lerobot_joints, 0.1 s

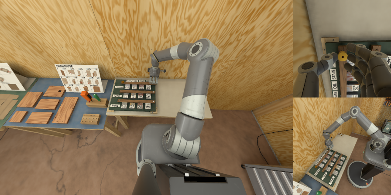R joints 18 57 40 89 -60 59 -153, 664 91 96, 0 0 -100, -99 10 0, 24, tips 0 -23 176, 30 19 177, 0 24 179, -30 17 178. Torso joints 866. Base. Camera 7 158 879, 50 1 -87, 1 -100 0
{"j1.pos": 18.5, "j2.pos": 56.7, "j3.pos": 40.0, "j4.pos": 89.2, "j5.pos": -59.9, "j6.pos": 59.3, "j7.pos": -152.5, "grip.pos": 16, "thumb_x.pos": 0.0, "thumb_y.pos": -22.9, "thumb_z.pos": 175.8, "index_x.pos": 30.3, "index_y.pos": 19.0, "index_z.pos": 177.3, "middle_x.pos": 0.0, "middle_y.pos": 24.0, "middle_z.pos": 178.8, "ring_x.pos": -30.3, "ring_y.pos": 16.8, "ring_z.pos": 177.7, "t1.pos": 866.4, "forward.pos": 0.0, "left.pos": 0.0, "turn_left.pos": 0.0}

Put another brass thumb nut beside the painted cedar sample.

{"j1.pos": 18.7, "j2.pos": 57.0, "j3.pos": 40.2, "j4.pos": 89.0, "j5.pos": -59.8, "j6.pos": 59.2, "j7.pos": -153.5, "grip.pos": 5, "thumb_x.pos": 0.0, "thumb_y.pos": -19.9, "thumb_z.pos": 174.7, "index_x.pos": 30.3, "index_y.pos": 19.2, "index_z.pos": 177.4, "middle_x.pos": 0.0, "middle_y.pos": 17.1, "middle_z.pos": 176.3, "ring_x.pos": -30.3, "ring_y.pos": 16.3, "ring_z.pos": 176.7, "t1.pos": 866.4, "forward.pos": 0.1, "left.pos": 0.0, "turn_left.pos": 0.0}
